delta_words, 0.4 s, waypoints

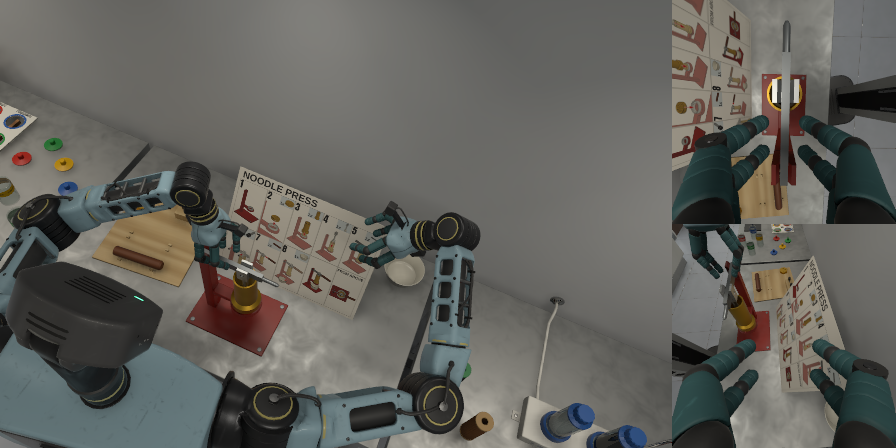R 186 901 573, -63 71 32, 46 0 89, 58, tips 19 -37 131, 19 37 131, -19 38 131, -19 -37 131. L -124 977 558, 23 97 -10, -38 0 -93, 31, tips 19 23 131, 19 -23 131, -19 -24 131, -19 24 131. Base. Camera 1281, 11 82 56, 99 -13 0

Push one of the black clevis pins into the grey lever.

R right 0 open 1t500499500i500500500m500500500r500500500 L left 44 up 32 away 66 tipaway 1 ccw 13 tipright 10t500500500i500500500m500500500r500500500 B500500500
